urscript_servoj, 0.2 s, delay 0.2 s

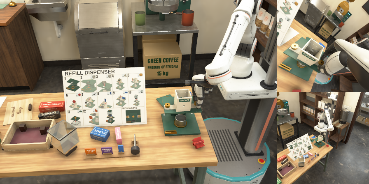R joints -57 26 92 -58 115 113, 398 345 155, 1 0 -100, 0 -100 0, 14, tips 21 41 177, 23 91 178, 9 63 99, -14 58 89, -31 58 79. Torso joints 531. Base. Camera 705 1273 940, -2 -80 -61, -100 5 -3
servoj([-0.9870, 0.4506, 1.6035, -1.0118, 2.0107, 1.9637])
rq_move(228)
set_thumb([0.021, 0.041, 0.177])
set_index([0.023, 0.091, 0.178])
set_middle([0.009, 0.063, 0.099])
set_ring([-0.014, 0.058, 0.089])
set_little([-0.031, 0.058, 0.079])
set_torso([0.531])
set_base([0.000, 0.000, 0.0000])

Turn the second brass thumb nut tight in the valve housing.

rq_move(255)
set_thumb([0.002, 0.052, 0.176])
set_index([0.040, 0.082, 0.177])
set_middle([0.009, 0.062, 0.099])
set_little([-0.030, 0.058, 0.079])
set_base([0.000, 0.000, -0.0001])
